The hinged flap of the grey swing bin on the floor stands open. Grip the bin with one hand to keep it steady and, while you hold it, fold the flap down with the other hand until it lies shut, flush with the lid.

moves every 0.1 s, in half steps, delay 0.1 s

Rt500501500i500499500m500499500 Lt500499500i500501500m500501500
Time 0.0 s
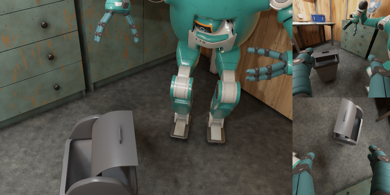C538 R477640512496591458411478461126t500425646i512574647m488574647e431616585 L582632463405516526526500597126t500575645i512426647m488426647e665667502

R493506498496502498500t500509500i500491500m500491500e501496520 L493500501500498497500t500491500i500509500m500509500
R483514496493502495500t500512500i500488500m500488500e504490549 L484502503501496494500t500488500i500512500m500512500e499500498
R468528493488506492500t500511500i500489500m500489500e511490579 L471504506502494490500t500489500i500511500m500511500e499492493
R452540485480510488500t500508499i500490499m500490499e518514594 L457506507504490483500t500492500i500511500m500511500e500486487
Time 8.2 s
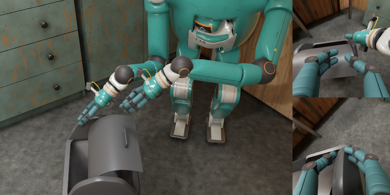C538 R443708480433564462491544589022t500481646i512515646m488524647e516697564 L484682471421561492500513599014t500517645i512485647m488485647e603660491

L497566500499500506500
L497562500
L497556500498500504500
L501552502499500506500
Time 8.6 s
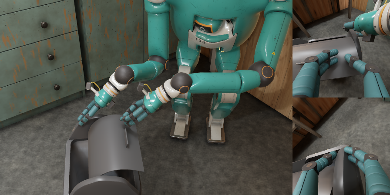C538 R443708480433564462491544589022t500481646i512515646m488524647e516697564 L484696470419558492500513599014t500517645i512485647m488485647e603665495

L503550503499500506500
L500546500499500506500
L497542500499500506500m500499500
L494536499499500506500
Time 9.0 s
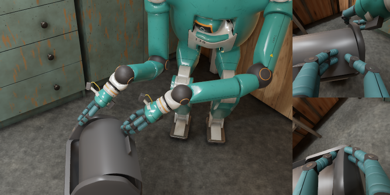C538 R443708480433564462491544589021t500481646i512515646m488524647e516697564 L484708471416554491499514599014t500517645i512485647m488485647e603670499

L493528501
L494520499500500503500
L496512498
hold
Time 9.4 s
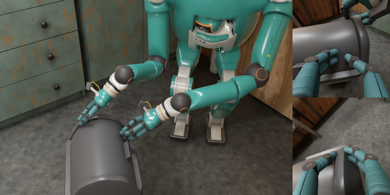C538 R443708480433564462491544589021t500481646i512515646m488524647e516697564 L483713471415552491499514599015t500517645i512485647m488485646e602670501

hold
Ri500496498m500494498
L500500500
Rt500506498i500497499m500496499
Rt500502499i500499500m500499500 L507496502
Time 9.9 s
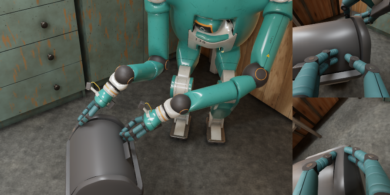C538 R443708480433564462491544589021t500481646i512515646m488524646e516697564 L483714470415552491498514599015t500517645i512485647m488485646e602670501

Rt500499500i500501500m500501500 L515488503
Rt500498500i500503500m500503500 L528480506e536516499
R498500504t500498500i500504500m500504500 L536472509e547518500
R504488505t500497499i500505500m500505500 L542470510
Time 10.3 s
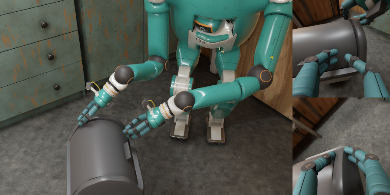C538 R443708480433564462492544589028t500477646i512517646m488526647e516698564 L488710472415552491498514599015t500517645i512485647m488484647e609673501

R508472506t500492499i500512500m500508500 L543466511
R503448516m500504500 L543468514
R492432528t500495500m500499500 L541468515
R472422536e467498491 L541466515
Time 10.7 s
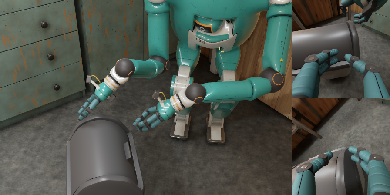C538 R443698484433564462492544589043t500470645i512528646m488531647e516697563 L497703474415552491498514599015t500517645i512485647m488484647e619675500

R458424540m500498500e450498489 L540468514
R449428542e444496489 L535472515
R451438541e447494486 L530476514
R459452531e456494487 L523480509
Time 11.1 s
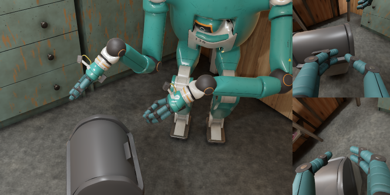C538 R433683493433564462491544589043t500469645i512529646m488529647e504696560 L505697477415552491498514599015t500517645i512485647m488484647e627676500

R471468521 L515488506
R485484510 L507494502
R495494504
hold
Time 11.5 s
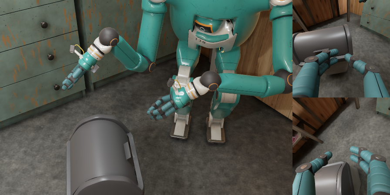C538 R430679496433564462491544589043t500469645i512529646m488529647e500696559 L507695478415552491499514599015t500517645i512485647m488484647e629676500

hold
hold
hold
hold
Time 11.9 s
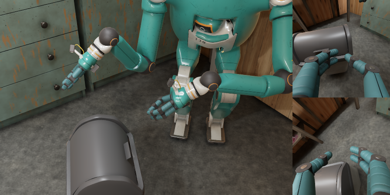C538 R429678496433564462491544589043t500469645i512529646m488529647e500696559 L507695478415552491499514599015t500517645i512485647m488484647e629676500

hold
hold
hold
hold
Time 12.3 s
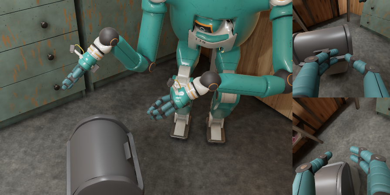C538 R429679496433564462491544589043t500469645i512529646m488529647e500696559 L507695478415552491499514599015t500517645i512485647m488484647e629676500

done
